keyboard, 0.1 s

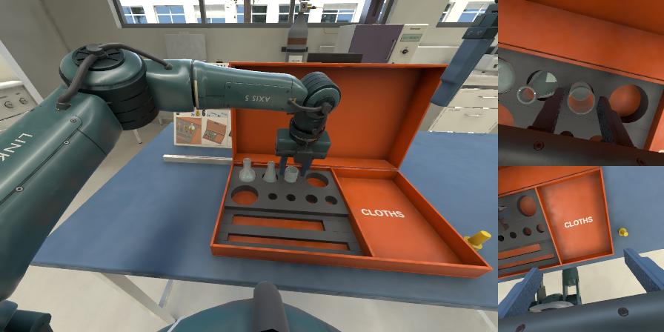R 325 67 236, 0 100 0, 100 0 -9, 110. L 116 289 353, 0 98 21, 100 2 -8, 44. Base. Head 5 38. Camera 348, 0 61 79, 100 0 0

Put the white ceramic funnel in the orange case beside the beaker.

L> a3 r15 s3
